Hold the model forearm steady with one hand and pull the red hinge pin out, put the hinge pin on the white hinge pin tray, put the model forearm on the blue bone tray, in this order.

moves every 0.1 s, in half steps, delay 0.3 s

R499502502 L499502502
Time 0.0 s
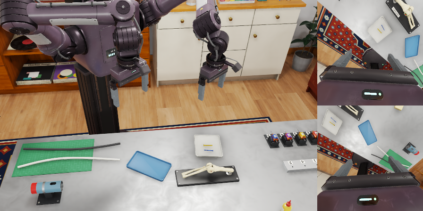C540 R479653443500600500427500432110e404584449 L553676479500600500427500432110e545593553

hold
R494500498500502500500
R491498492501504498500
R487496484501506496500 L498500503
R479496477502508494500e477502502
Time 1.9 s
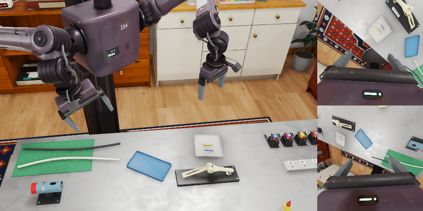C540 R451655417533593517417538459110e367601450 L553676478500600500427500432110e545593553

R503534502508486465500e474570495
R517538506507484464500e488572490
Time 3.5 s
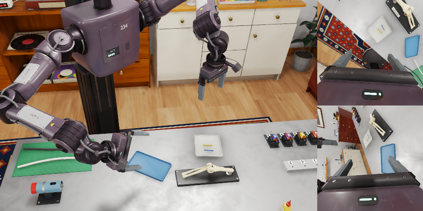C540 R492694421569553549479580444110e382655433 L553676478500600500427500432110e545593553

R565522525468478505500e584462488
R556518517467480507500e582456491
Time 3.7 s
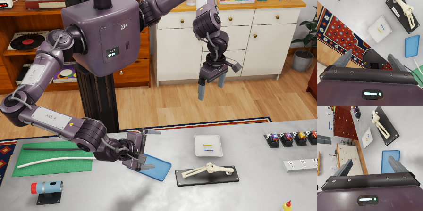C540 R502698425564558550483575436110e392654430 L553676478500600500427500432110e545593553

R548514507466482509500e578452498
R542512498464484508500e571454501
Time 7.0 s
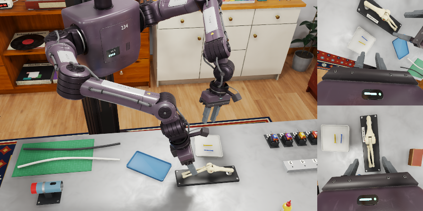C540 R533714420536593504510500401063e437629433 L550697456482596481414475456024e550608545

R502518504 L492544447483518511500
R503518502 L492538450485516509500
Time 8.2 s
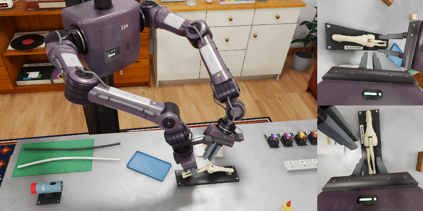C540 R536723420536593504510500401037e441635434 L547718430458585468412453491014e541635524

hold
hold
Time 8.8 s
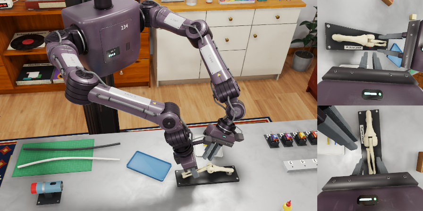C540 R537723420536593504510500401037e441635434 L547718430458585468412453491014e542635524

hold
hold
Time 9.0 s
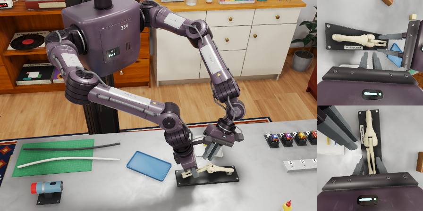C540 R537723420536593504510500401028e441635434 L547718430458585468412453491014e542635524

hold
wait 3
L497500508
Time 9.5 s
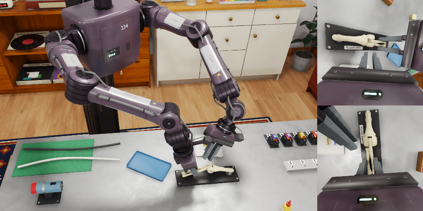C540 R537723420536593504510500400021e441635434 L547718430458585468412453491014e542635524

L496502509
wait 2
L502502497
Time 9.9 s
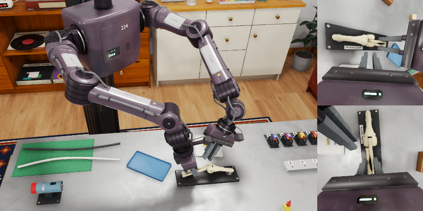C540 R537723420536593504510500400021e441635434 L547718431458585468412453491014e542635524

L503504488
L502504487
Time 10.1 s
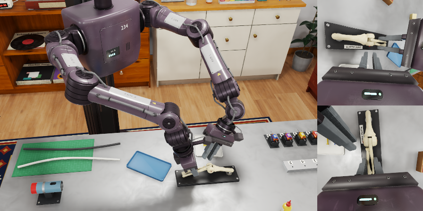C540 R537723420536593504510500400021e441635434 L547718431458585468412453491014e542635525

L502502489
L500502493
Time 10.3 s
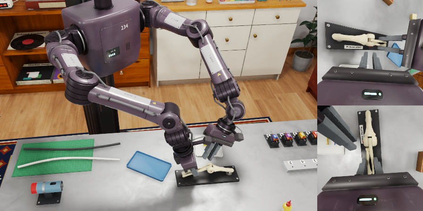C540 R537723420536593504510500400021e441635434 L548718430458585468412453491014e542635524

L498500496
L498500499
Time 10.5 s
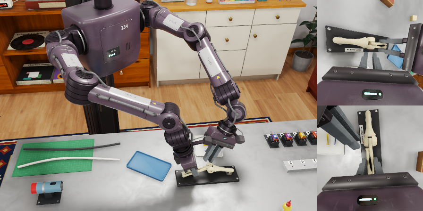C540 R537723420536593504510500400021e441635434 L548718428458585468412453491014e539637521

hold
hold
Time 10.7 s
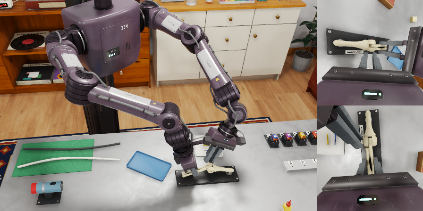C540 R537723420536593504510500400021e441635434 L548719427458585468412453491014e537639519

L498500503498500499486
hold
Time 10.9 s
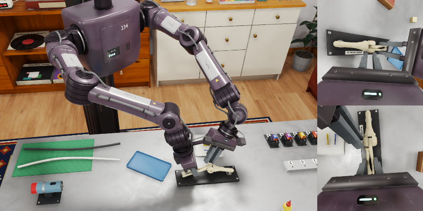C540 R536723420536593504510500400021e441635434 L548719426458585468412453491014e535640519

hold
hold
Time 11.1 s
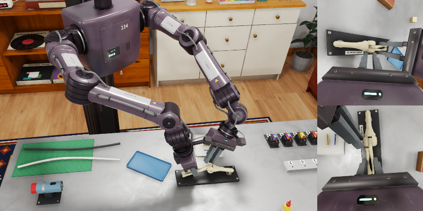C540 R536723420536593503510500400021e442635434 L548719426458585468412453491014e535640518

hold
L499500502
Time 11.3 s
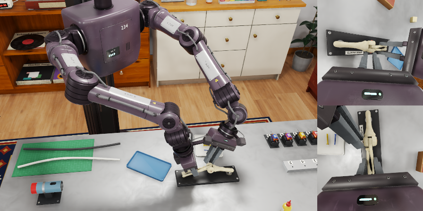C540 R537723420536593504510500400021e441635434 L548719426458585468412453491014e535640519

hold
hold
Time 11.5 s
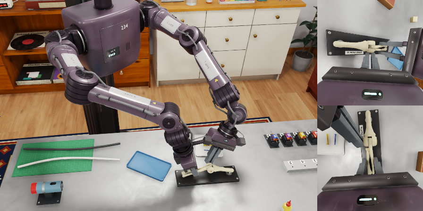C540 R536723420536593504510500400021e441635434 L548719426458585469412454491005e535640518

L498500503
L499500509
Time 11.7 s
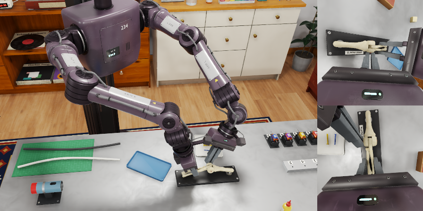C540 R536723420536593504510500400021e441635434 L548719426458585469412453491005e535640518

L497500515
L497500522
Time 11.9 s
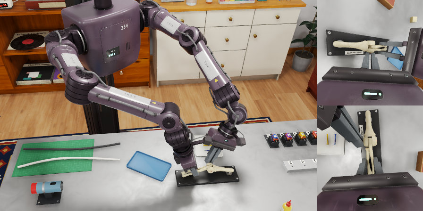C540 R536723420536593503510500400021e441635434 L548719426458585469412453491005e535640518

L497500527
R498500503 L498500529
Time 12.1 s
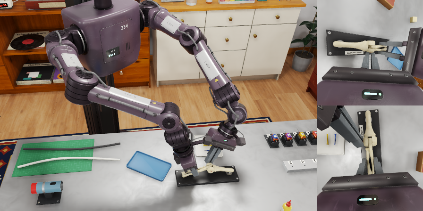C540 R537723420536593504510500400021e441635434 L548719426458585468412453491005e536639519

L496500531
L496502536
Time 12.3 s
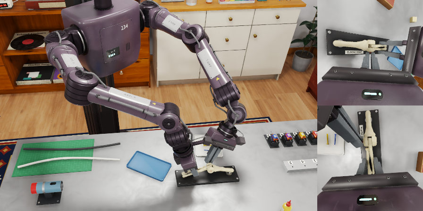C540 R537723420536593504510500401021e441635434 L548719427458585467412454491005e539638521

L495502540502500501500
L497500538
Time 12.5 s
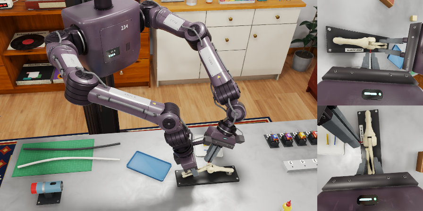C540 R537723420536593504510500400021e441635434 L548719429459585467412454491005e541636523

R498500506 L495500533
L497500519
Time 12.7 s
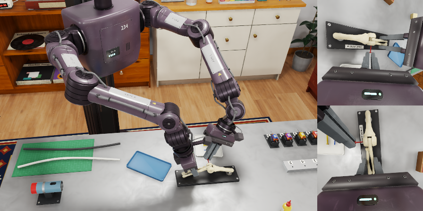C540 R536723420536593504510500400021e441635434 L548719432458585468412453491005e544635526

L497500508
hold
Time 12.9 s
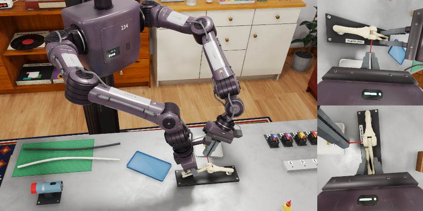C540 R536723420536593504510500400021e441635434 L548719436458585468412453491005e547633530

hold
hold
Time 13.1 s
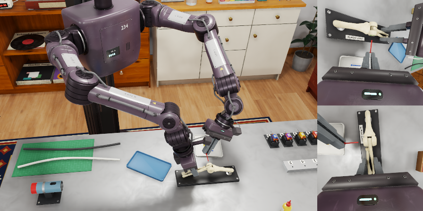C540 R536723420536593503509500400021e441635434 L547719439458585468412453491005e549633532

L504504517502498494500
L511506531505494484500e510476514
L519508548510492478500e512462522
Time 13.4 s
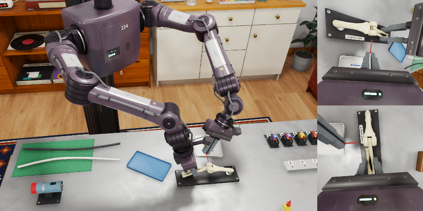C540 R536723420536593503509500400021e441635434 L547719438458585468412453491005e549633532

Re509494504 L525508561512492470500
L528512566514490468500
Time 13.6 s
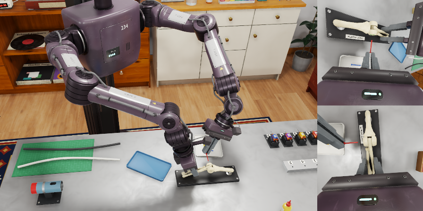C540 R536723420536593504510500400021e441635434 L548719440460586468411455490005e550632533

R499500504 L528510566514490468500e510484521
L527512565514490468500
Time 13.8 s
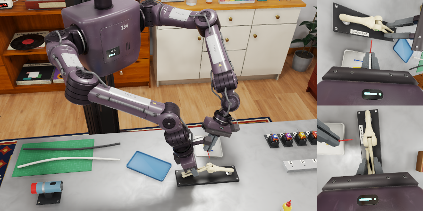C540 R536723420536593503509500400021e441635434 L550720444468590470408463486005e551627536

L526510562512490470500e506492513
L521512549511492479500e505504508
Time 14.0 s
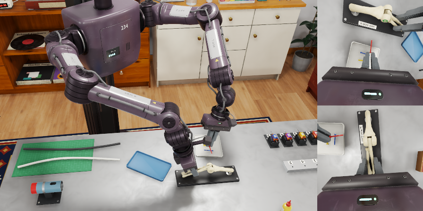C540 R536723420535593503509500400021e442634435 L553721451481594474405475481005e553623540

L511514534508496488500e503510502
L504520519
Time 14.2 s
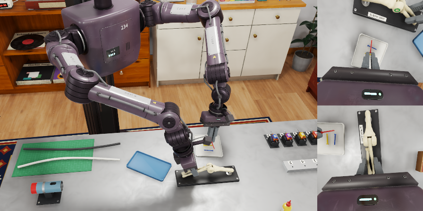C540 R536723420535593503510500400021e442634435 L556722458493597478404488476005e554622543

L501524510
L501526506
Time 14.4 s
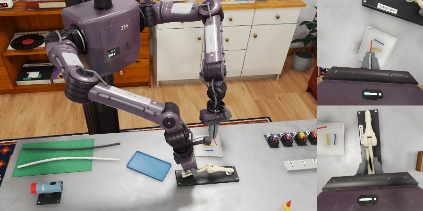C540 R536723420536593503510500400021e442634435 L559723464502598482404497473005e555622545

L499522504
L496514502
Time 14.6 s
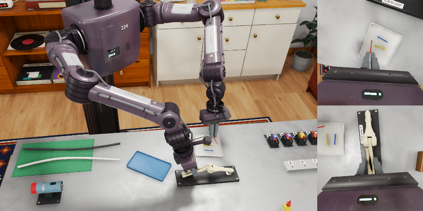C540 R536723420535593503510500400021e442634435 L559725466504598483404500472005e556623545

hold
hold
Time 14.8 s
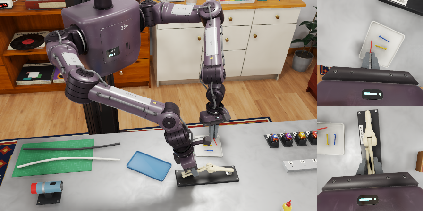C540 R536723420536593503510500400021e442634435 L560728466504599483404500472005e556624545

L499500502
hold
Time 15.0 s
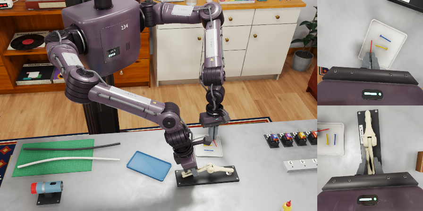C540 R537723420536593503510500400021e442634435 L560729467504599483404500472005e556625545

hold
L500500500
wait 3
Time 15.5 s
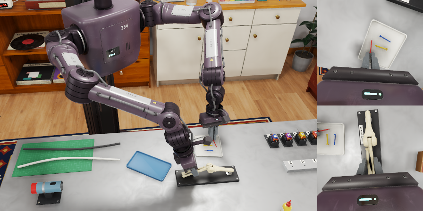C540 R537723420536593503510500400021e442634435 L560729466504598483404500472005e556625545

L499500502498500499510
L499500502498500499507
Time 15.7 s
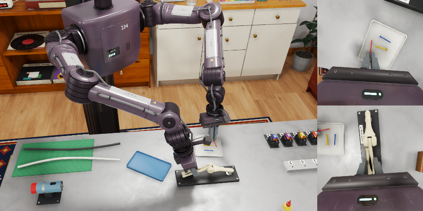C540 R537723420536593503510500400021e442634435 L560729466504598483404499472005e556625544

hold
hold
hold
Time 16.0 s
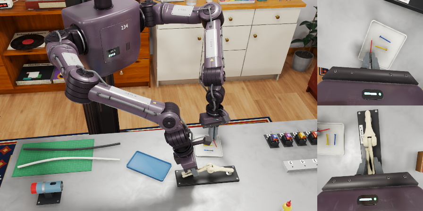C540 R537723420536593503510500400021e442634435 L560729466505598483404500472005e556625545

hold
hold
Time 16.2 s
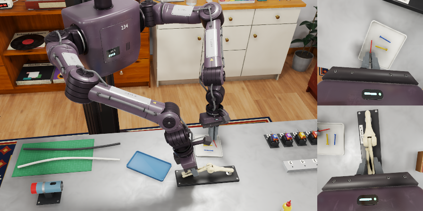C540 R537723420535593503510500400021e442634435 L560729466505598483404500472013e556625545

hold
R492498505 L499494502
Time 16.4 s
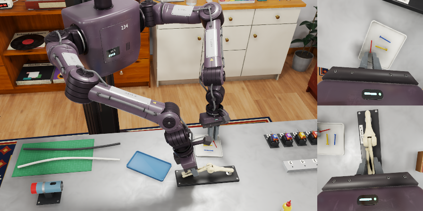C540 R537723420536593503510500400021e442634435 L560729466505598483404500472012e556625545

R480496501 L499482502
R467494500 L504460505500500500507
R458492499 L512440510
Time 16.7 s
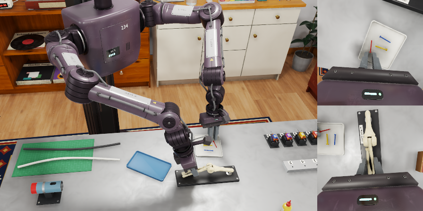C540 R536723420536593503510500400021e442634435 L560729466505598483404500472012e556625545

R455492499 L528432516500500500538e499464516
R455492499 L541436522e499462521
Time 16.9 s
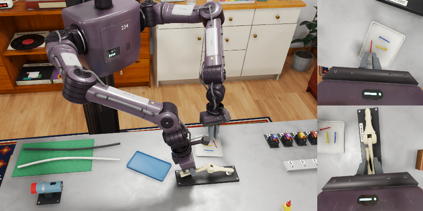C540 R534723419535593504510500400021e440634434 L560726466505598483404500473012e556624545

R454490501501504503500 L542448523
R451486509502514508500 L531466518
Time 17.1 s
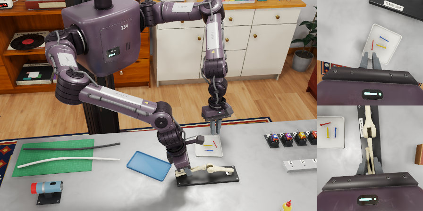C540 R529722419536593504510500401021e435633432 L562719467505598483404500472012e556621548

R446482517503522514500 L518482509
R441480524502526518500
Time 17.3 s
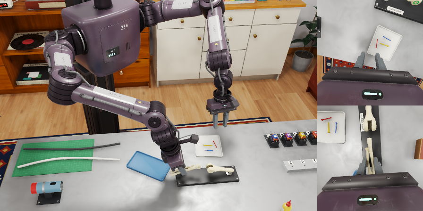C540 R524720419536593504510500400021e430632430 L567712470505598482404500472038e557617551

R439482527504530519500 L499500502
R438490526503530521500e494480501
